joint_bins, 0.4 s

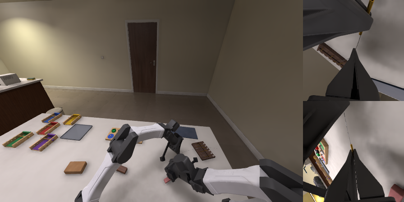R joints 50 -15 161 -17 99 -83, 316 -102 37, 61 49 -62, -48 -39 -78, 3. L joints 48 44 70 34 66 8, 362 -151 36, 3 -64 -77, 75 53 -41, 0. Camera -69 5 672, 87 5 -48, 5 -100 0

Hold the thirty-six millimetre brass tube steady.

128 128 128 128 128 128 6 126 116 151 119 129 131 0
